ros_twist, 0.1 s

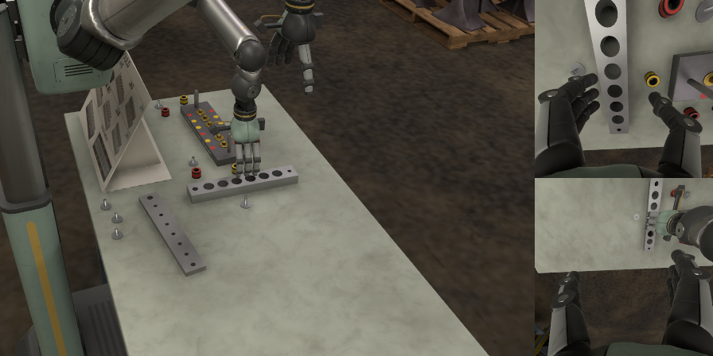R 487 -276 417, 0 0 -100, 0 100 0, 126, tips 0 -75 145, 23 74 147, 0 74 147, -23 74 147. L 445 -114 78, 0 1 -100, 17 98 1, 73, tips 0 46 145, 23 -45 146, 0 -45 146, -23 -45 146. Base. Camera -77 -1306 1008, 36 71 -60, 91 -41 6

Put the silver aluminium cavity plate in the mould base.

right_twist: {linear: {x: 0.000, y: 0.000, z: 0.000}, angular: {x: 0.00, y: 0.00, z: 0.00}}
right_gripper: {position: 0.126}
right_thumb: {thumb_x: 0.000, thumb_y: 0.000, thumb_z: 0.000}
right_index: {index_x: 0.000, index_y: 0.000, index_z: 0.000}
right_middle: {middle_x: 0.000, middle_y: 0.000, middle_z: 0.000}
right_ring: {ring_x: 0.000, ring_y: 0.000, ring_z: 0.000}
left_twist: {linear: {x: -0.014, y: -0.044, z: -0.002}, angular: {x: -0.03, y: 0.01, z: 0.26}}
left_gripper: {position: 0.073}
left_thumb: {thumb_x: 0.000, thumb_y: 0.000, thumb_z: 0.000}
left_index: {index_x: 0.000, index_y: 0.000, index_z: 0.000}
left_middle: {middle_x: 0.000, middle_y: 0.000, middle_z: 0.000}
left_ring: {ring_x: 0.000, ring_y: 0.000, ring_z: 0.000}
cmd_vel: {linear: {x: 0.000, y: 0.000}, angular: {z: 0.00}}
